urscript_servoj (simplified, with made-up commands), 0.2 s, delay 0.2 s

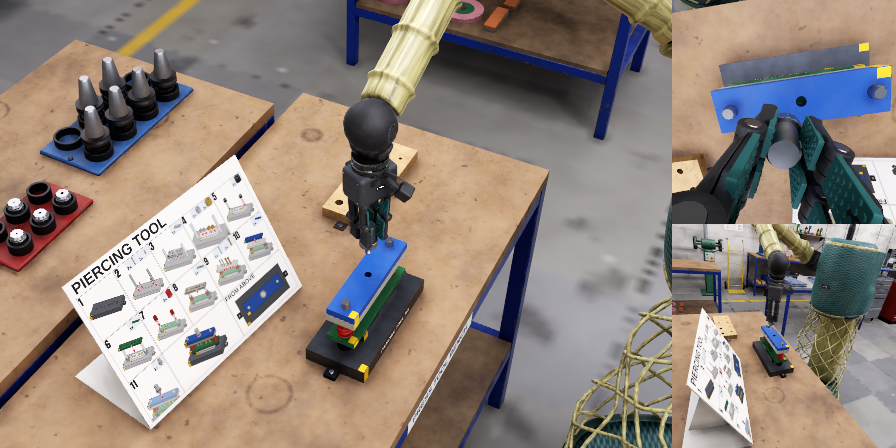R joints 121 16 54 98 -61 -63 -67, 723 50 224, -1 -1 -100, 73 68 -1, 22. Torso joints 729. Base. Camera 651 1276 1387, 8 -73 -68, -99 -10 0
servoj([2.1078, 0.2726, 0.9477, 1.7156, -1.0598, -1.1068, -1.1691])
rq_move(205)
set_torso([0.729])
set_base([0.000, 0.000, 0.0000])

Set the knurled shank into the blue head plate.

servoj([2.0787, 0.2271, 0.9441, 1.6976, -1.0663, -1.0725, -1.1512])
rq_move(255)
set_base([0.000, 0.000, 0.0005])
